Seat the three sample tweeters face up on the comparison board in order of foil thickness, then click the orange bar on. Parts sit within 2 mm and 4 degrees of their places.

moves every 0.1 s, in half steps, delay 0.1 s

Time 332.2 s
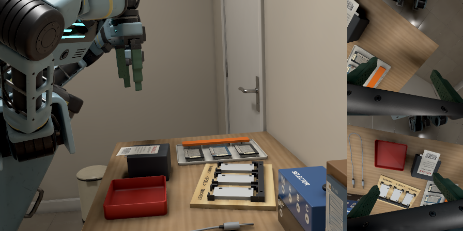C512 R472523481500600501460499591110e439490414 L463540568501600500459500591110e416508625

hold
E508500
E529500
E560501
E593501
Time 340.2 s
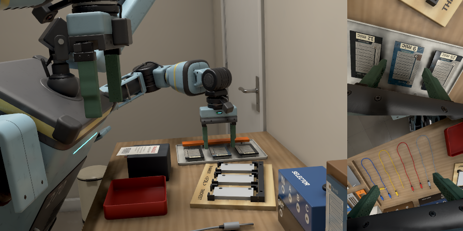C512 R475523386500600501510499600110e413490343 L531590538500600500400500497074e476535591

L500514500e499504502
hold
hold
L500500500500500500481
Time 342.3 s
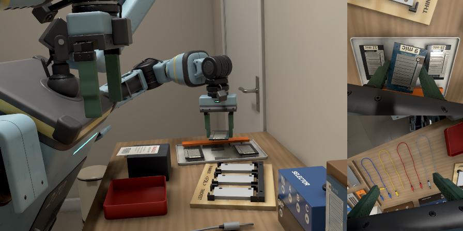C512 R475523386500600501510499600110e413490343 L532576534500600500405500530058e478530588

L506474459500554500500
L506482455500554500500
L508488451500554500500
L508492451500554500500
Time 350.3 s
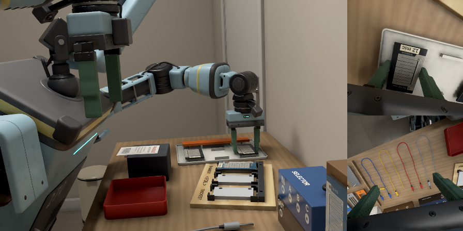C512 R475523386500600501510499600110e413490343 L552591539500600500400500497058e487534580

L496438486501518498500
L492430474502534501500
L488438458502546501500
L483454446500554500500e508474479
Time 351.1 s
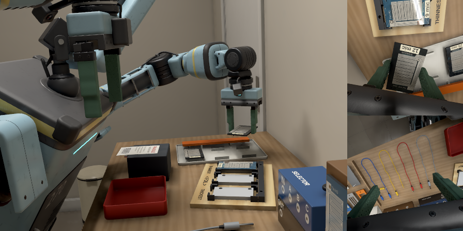C512 R475523386500600501510499600110e413490343 L546572519500600500419500558058e491526572

L476496430500556500500
L478498431500554500500e517490468
L478500431500554500500
L478500431500556500500
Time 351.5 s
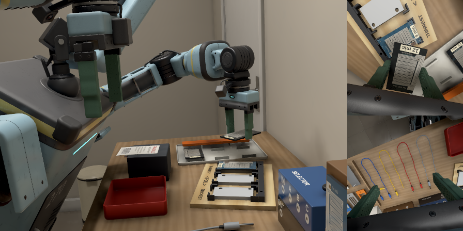C512 R475523386500600501510499600110e413490343 L541571504501600501450500587058e495524565

L478504431497556501500
L480508432497554501500
L480512432500554500500e519502460
L479516434500554500500e518500457
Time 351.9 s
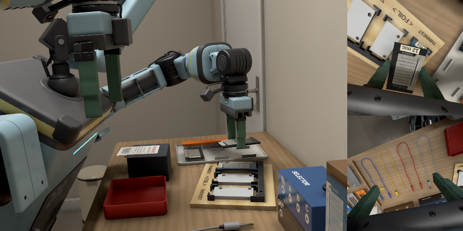C512 R475523386500600501510499600110e413490343 L537573489500600500491500600058e500525556

L479532437500550500500e521512457
L481544442500542500500e520520463
L486546464500524500500e513520478
L496540486498508499500e508520495
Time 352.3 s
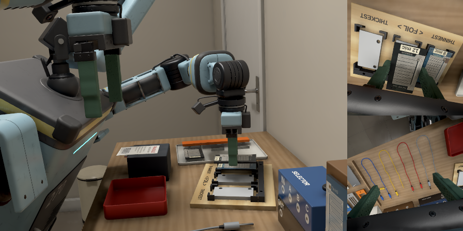C512 R475524385500600501510499600110e413490343 L533581477500600500521500598058e504528548

L499524497e502512504
hold
hold
hold
L501512503502500501500
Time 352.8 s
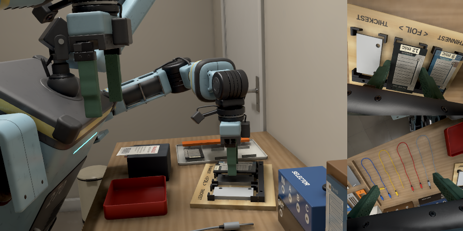C512 R475523385500600501510499600110e413490343 L533584477501600499521500598058e504530549

L501522503
L500524500
L498518499
L500512500
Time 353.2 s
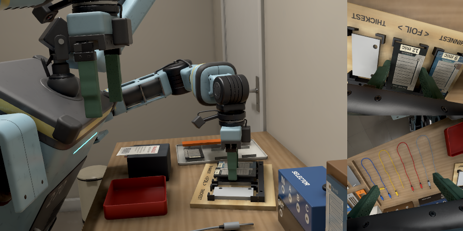C512 R475523386500600501510499600110e413490343 L533589477500600500521500598058e505532548

L502508501
L500506500
L500504500
L500502500
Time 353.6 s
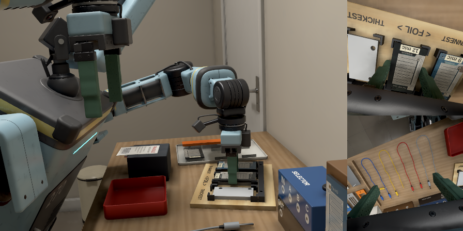C512 R475523386500600501510499600110e413490343 L533590477500600500521500598058e505533549

hold
hold
L500502500500500500516
hold
hold
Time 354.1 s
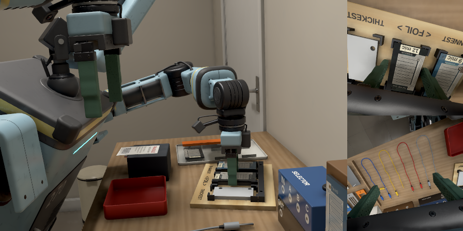C512 R475523386500600501510499600110e413490343 L533591477500600500521500598074e505533549

hold
L500488500
L500470500
L498450508500490500500
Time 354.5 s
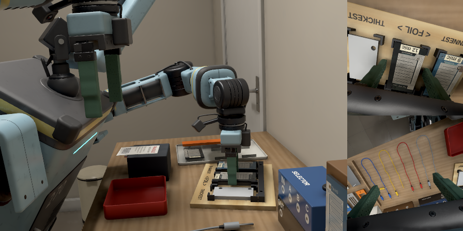C512 R475523386500600501510499600110e413490343 L533588477500600500521500598074e505532549

L492436521500474500500e484462516
L486438536500460500500
L480452549502450501500
L479468555500446500500
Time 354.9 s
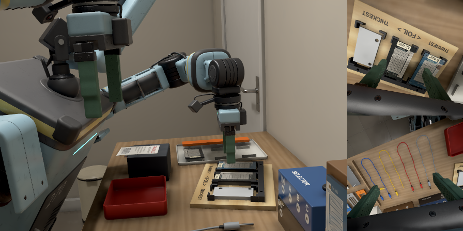C512 R475523385500600501510499600110e413490343 L530575484500600500493500600074e500525555

L478480561500444500500
L477486563499444502500e467490555
L477490563501444503500e463488555
L477494563502444501500
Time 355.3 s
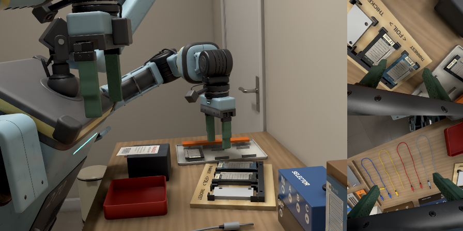C512 R475523386500600501510499600110e413490343 L525572498500600500452500588074e493522568

L476498565500446500500
L476498565500446500500
L476500565502444501500
L477504563502444501500
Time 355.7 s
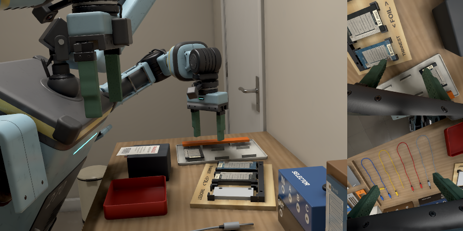C512 R475523386500600501510499600110e413490343 L519571512500600500420500561074e484524580

L477506563500446500500e460530551
L477510563500446500500e459534550
L476514565502444501500e455526545
L478524561502448501500e451524543
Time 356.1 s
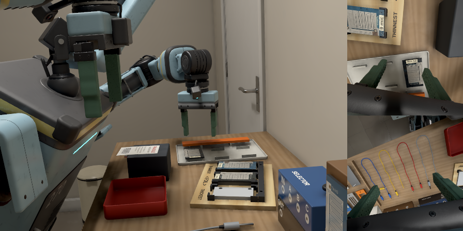C512 R475523386500600501510499600110e413490343 L514574526500600500403500522074e474530591

L478538557500454500500
L483546544500466500500
L491546523500484500500
L499532506
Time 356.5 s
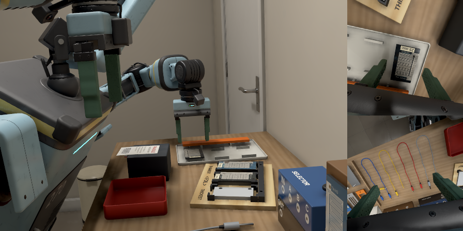C512 R475523386500600501510499600110e413490343 L511583535500600500400500497074e466537598

L500514500
hold
L500500500
hold
L500510504
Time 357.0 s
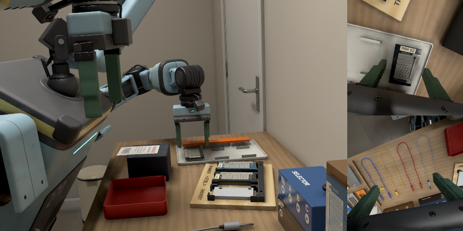C512 R475523386500600501510499600110e413490343 L511585536500600500400500498074e466537598

L498526511
L499532513
L499530509
L500522504
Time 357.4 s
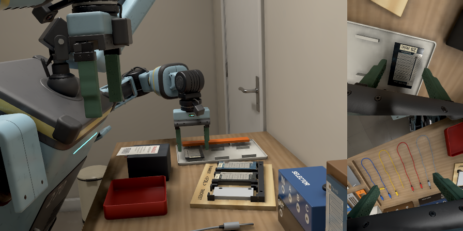C512 R475523386500600501510499600110e413490343 L511590538500600500400500498074e464540599

L499516502
L500508500
hold
hold
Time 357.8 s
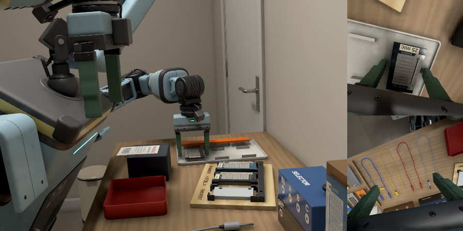C512 R475523386500600501510499600110e413490343 L511593538500600500400500498074e464541599

L500500500502500501481
hold
hold
hold
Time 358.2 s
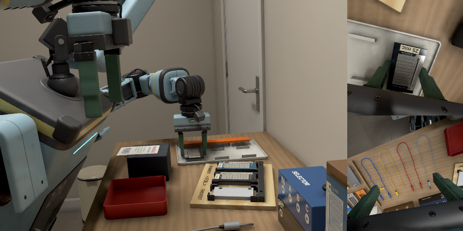C512 R475523386500600501510499600110e413490343 L511593538500600500400500498058e464541599

hold
L500500500500500500496
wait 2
L500480500
L499456497500502500500
L504436481500516500500e514470488
L509426461500532500500e531458474
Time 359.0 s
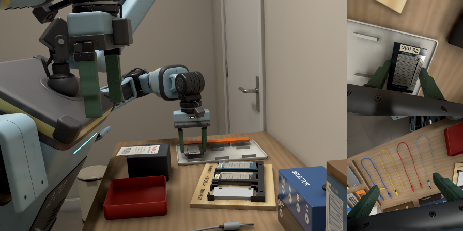C512 R475523386500600501510499600110e413490343 L511586537500600500400500500058e466537598

L514438441500546500500e547454460
L517456424499554502500e556460452
L519470416499556502500e561464443
L519480413498554499500e559470440
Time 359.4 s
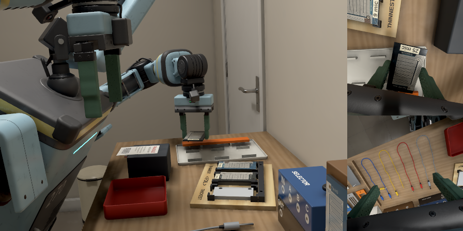C512 R475523386500600501510499600110e413490343 L514574523499600501406499535058e478528587

L520488412498554499500e557474436
L520494412500556500500
L520496412500556500500
L518498411498556499500
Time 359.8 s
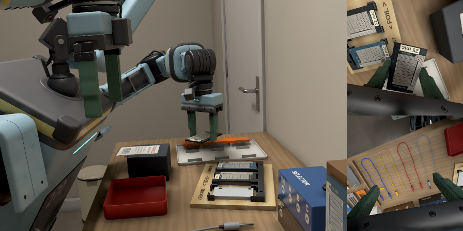C512 R475523386500600501510499600110e413490343 L518572504500600501429499571058e490524572

L518500411498556499500
L520502412498554499500e541496422
L520506412500554500500e536496419
L520508412500556500500e534502415
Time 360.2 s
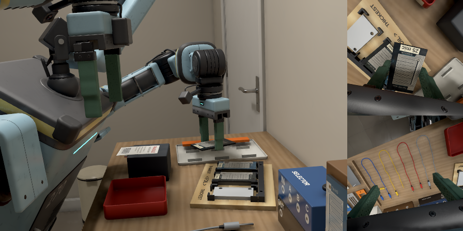C512 R475523386500600501510499600110e413490343 L522572484500600501465499594058e500523554

L520512412498556499500
L519516413498554499500
L517530420498550499500
L517542429498540499500
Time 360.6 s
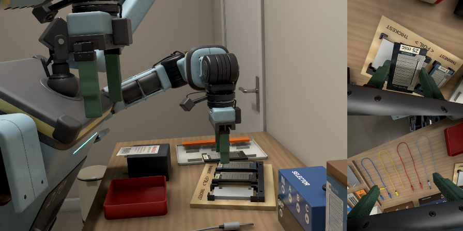C512 R475523386500600501510499600110e413490343 L527575465500600501506499600058e506527536

L510546455500524500500
L504542481e505514484
L499524497499502497500e501502498
hold
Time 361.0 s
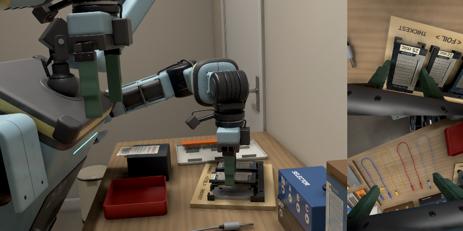C512 R475523385500600501510499600110e413490343 L529584457500600501521499598058e508531530

hold
hold
L502512501
L502522501
